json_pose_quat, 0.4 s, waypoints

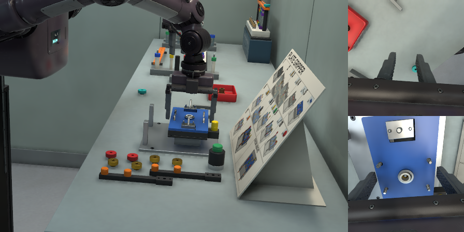R 529 -46 72, 0 0 -100, 100 8 0, 110. L 441 304 182, 0 0 -100, -74 -67 0, 36. Base. Camera 653 -1411 525, -12 94 -32, 99 14 6
{"right": {"position": [0.529, -0.046, 0.072], "rotation": [0.000, -0.677, -0.736, 0.000], "gripper": 0.110}, "left": {"position": [0.441, 0.304, 0.182], "rotation": [0.000, -0.915, 0.403, 0.000], "gripper": 0.036}, "base": [0.000, 0.000, 0.000]}

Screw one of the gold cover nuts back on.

{"right": {"position": [0.527, -0.046, 0.113], "rotation": [0.001, -0.678, -0.735, 0.000]}, "left": {"rotation": [0.001, -0.915, 0.403, 0.000]}}
